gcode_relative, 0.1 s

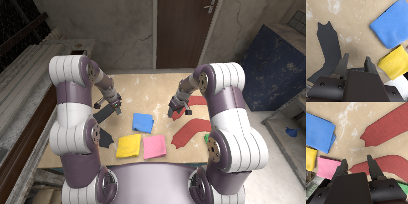R 448 -126 942, -1 14 -99, 50 -86 -13, 55. L 475 222 940, 4 -1 -100, -79 -61 -3, 46. Base. Head 0 52. Camera 18 0 1599, 62 0 -79, 0 -100 0

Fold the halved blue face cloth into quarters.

T2 G91 G1 X-0.8 Y-16.3 Z-4.4 A0.2 B0.4 C-3.7 S45.9
